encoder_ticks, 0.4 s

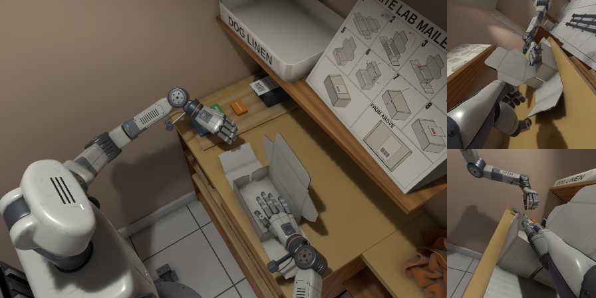R joints 38 43 -52 93 110 -47 -56, 517 -80 807, 0 48 -88, 29 84 46, 29, tips 54 105 74, 27 143 97, 4 153 102, -17 142 102, -40 123 85. L joints 33 45 -19 89 99 -69 -78, 595 243 900, 41 -31 -86, -6 93 -36, 37, tips 15 -21 124, 21 -72 125, 4 -74 125, -12 -71 122, -28 -74 109. Torso joints 639. Base. Camera 189 -404 1894, 30 50 -81, 79 -60 -8
2479,2539,1459,3107,3295,1515,1412,29,54,105,74,27,143,97,4,153,102,-17,142,102,-40,123,85,2429,2555,1832,3060,3177,1265,1162,37,15,-21,124,21,-72,125,4,-74,125,-12,-71,122,-28,-74,109,639,0,0,2048

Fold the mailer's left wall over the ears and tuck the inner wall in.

2460,2529,1464,3089,3311,1515,1382,31,58,103,74,27,143,98,4,153,103,-17,145,98,-40,122,86,2478,2485,1836,2809,3271,1120,869,23,15,-27,124,21,-65,125,4,-66,125,-12,-64,122,-28,-66,109,638,0,0,2048
